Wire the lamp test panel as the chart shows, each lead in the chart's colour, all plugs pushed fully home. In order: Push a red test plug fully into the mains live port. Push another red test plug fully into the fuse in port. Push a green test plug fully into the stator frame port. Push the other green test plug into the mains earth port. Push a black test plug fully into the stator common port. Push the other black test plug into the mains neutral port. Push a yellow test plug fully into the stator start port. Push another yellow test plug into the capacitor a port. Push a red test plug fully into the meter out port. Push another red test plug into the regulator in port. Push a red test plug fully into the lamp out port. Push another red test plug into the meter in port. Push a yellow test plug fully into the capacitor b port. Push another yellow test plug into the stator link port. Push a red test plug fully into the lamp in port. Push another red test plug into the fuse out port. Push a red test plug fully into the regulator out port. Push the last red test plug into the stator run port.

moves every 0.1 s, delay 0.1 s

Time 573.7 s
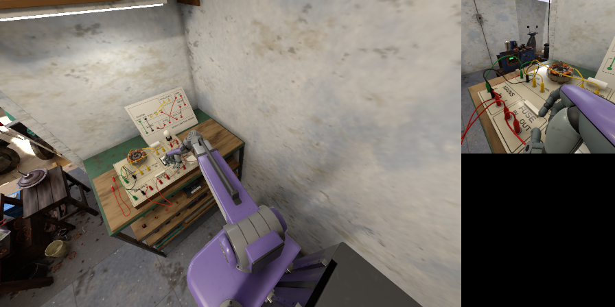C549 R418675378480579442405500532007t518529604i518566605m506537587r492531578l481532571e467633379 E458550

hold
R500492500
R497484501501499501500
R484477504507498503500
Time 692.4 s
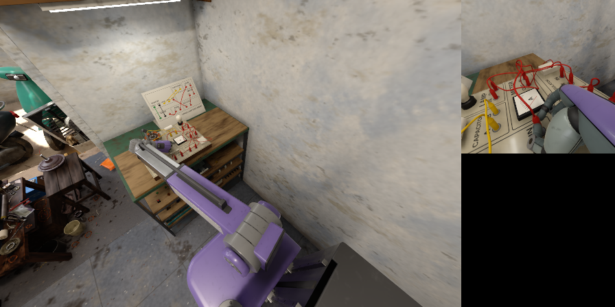C550 R398684429490568573599512503000t518537604i520557604m507533570r492529564l483531556e395645373 E458550

Rt501510494i501491494
Rt501512493i502490493
Rt502514491i503488492
R502500500t502517489i503486490
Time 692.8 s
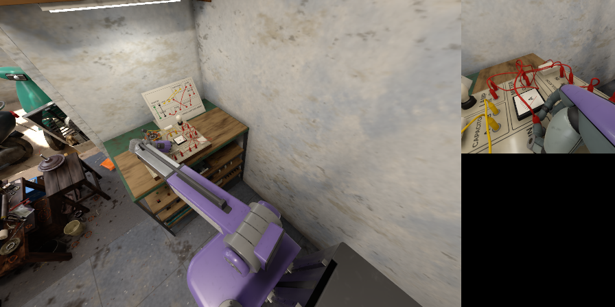C550 R398684429490568572599512503000t518537604i520557603m507533570r492529564l483531556e395645373 E458550

R502501500
R501501500i503486490
R501501500
R501501500
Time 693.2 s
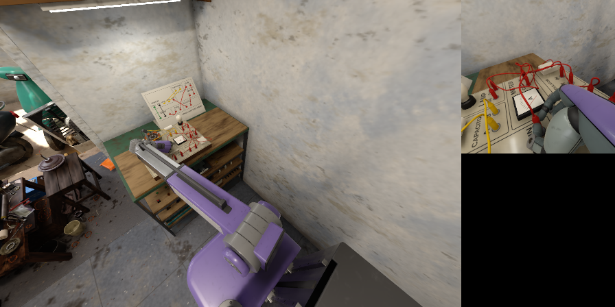C550 R398685429490568572599512503000t518537604i519557603m507533570r492529564l483531556e395645373 E458550

hold
R501501500
hold
R501501501
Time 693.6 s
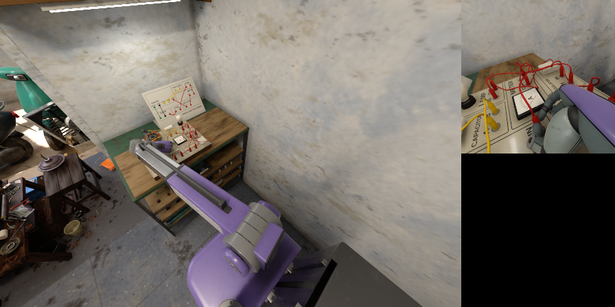C550 R398685429490568573599512503000t519537604i520557603m507533570r492529564l483531556e395645373 E458550

R501502501
hold
R501502500
hold
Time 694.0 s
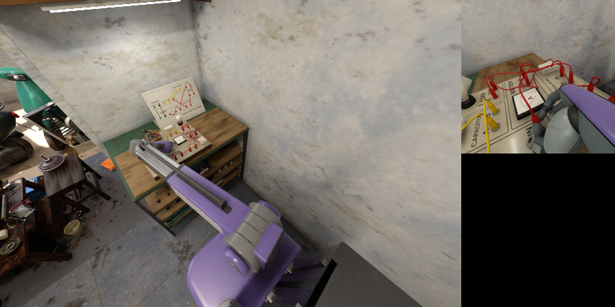C550 R398685429490568573599512503000t519537605i520557603m507533570r492529564l483531556e395646374 E458550

hold
R501502501
R501503501
hold
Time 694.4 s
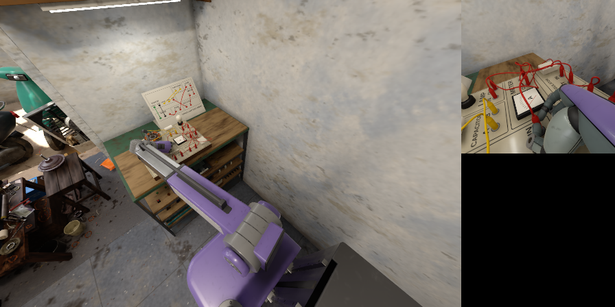C550 R398685429490568573599512503000t519537605i520557603m507533570r492529564l483531556e395646374 E458550

hold
R501503500
hold
hold
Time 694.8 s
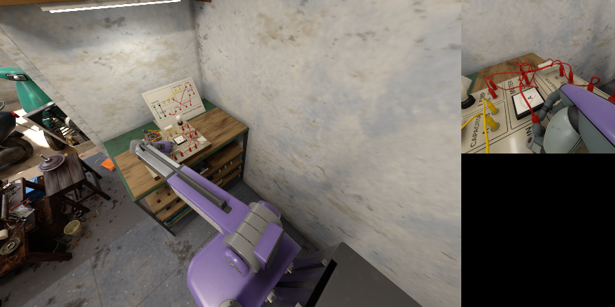C550 R398685429490568573599512503000t519537605i520557603m507533570r492529564l483531556e395646374 E458550

R500503501
R500504501
hold
R501504501
